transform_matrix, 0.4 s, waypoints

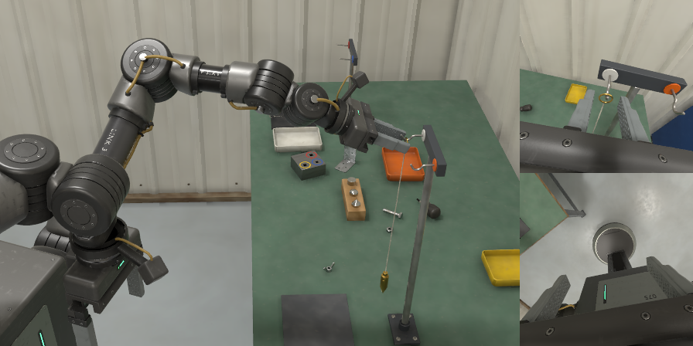R 315 30 563, 0 0 -100, 0 -100 0, 110. L 577 680 497, 85 33 -41, 36 -93 0, 34. Camera 721 -507 1272, -28 76 -59, 94 34 -1
right matrix: 1.000 0.000 0.000 0.315 0.000 -1.000 0.000 0.030 0.000 0.000 -1.000 0.563; gripper: 0.110
left matrix: 0.380 0.362 0.851 0.577 0.146 -0.932 0.332 0.680 0.913 -0.002 -0.407 0.497; gripper: 0.034

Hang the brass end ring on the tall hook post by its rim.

left matrix: 0.381 0.362 0.851 0.572 0.146 -0.932 0.331 0.678 0.913 -0.002 -0.408 0.498; gripper: 0.048
